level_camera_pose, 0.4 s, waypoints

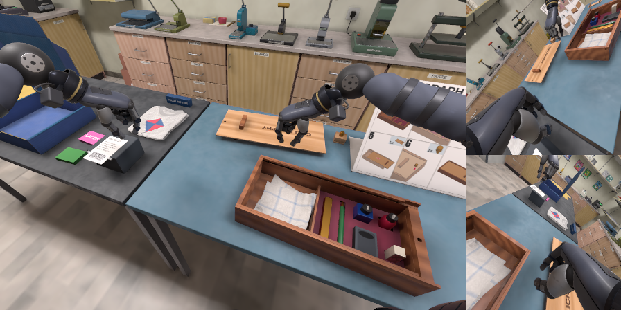R 162 390 449, 0 100 0, -91 0 40, 8, tips 15 30 124, 15 63 126, 6 44 74, -10 40 66, -21 39 60. L -282 339 424, 0 100 0, -82 0 -57, 9, tips 15 -30 124, 15 -63 125, 6 -44 74, -10 -41 66, -22 -39 59. Base. Head -11 45. Camera 523, 0 71 71, 100 0 0
R540597362500600500409500540008t500500500i500500500m500500500r500500500l500500500 L430585356500600500418500443009t500500500i500500500m500500500r500500500l500500500 B500500500 E500500

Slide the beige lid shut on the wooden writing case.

R540597362500600500409500540084t500459499i504541499m497551552r495538556l497524547 Lt500501500 E501500
